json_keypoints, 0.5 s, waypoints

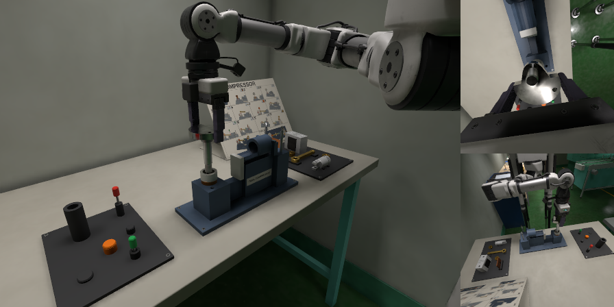R 604 125 211, 0 0 -100, -100 -8 0, 81. Base. Camera 123 402 382, 75 -54 -38, -59 -81 -2
{"arm": {"points": [603.8, 125.3, 330.9, 654.6, 129.4, 211.1, 553.5, 121.6, 210.8]}, "base": [0.0, 0.0, 0.000]}

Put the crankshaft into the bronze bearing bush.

{"arm": {"points": [603.0, 125.8, 297.1, 647.8, 129.5, 177.2, 559.0, 122.6, 176.9]}}
